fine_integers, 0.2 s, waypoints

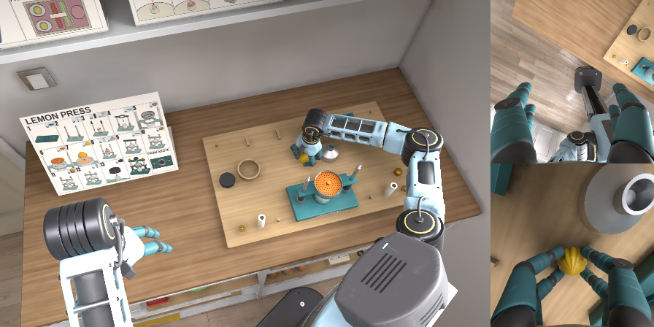R 477 -379 887, 0 0 -100, -100 -1 0, 21, tips 19 -18 131, 19 19 131, -19 19 131, -19 -20 130. L 412 261 1386, 0 0 -100, 0 -100 0, 112, tips 19 66 131, 19 -66 131, -19 -66 131, -19 66 131. Base. Camera 173 210 2047, 33 -32 -89, -69 -72 0
47704,-37926,88672,22322,-22039,24,2052,1906,-1821,13053,1857,1851,13054,-1857,1938,13070,-1857,-1951,13037,41187,26067,138600,-31415,-12,14,11170,1857,6608,13105,1857,-6611,13103,-1857,-6610,13103,-1857,6611,13103,0,0,0

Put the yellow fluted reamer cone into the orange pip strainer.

47704,-37926,92672,22377,-22098,-110,591,1854,-924,12797,1857,359,12514,-1857,473,12551,-1857,-552,12486,41207,26026,138604,-31420,-11,14,11170,1857,6608,13105,1857,-6611,13103,-1857,-6610,13103,-1857,6611,13103,19,59,1
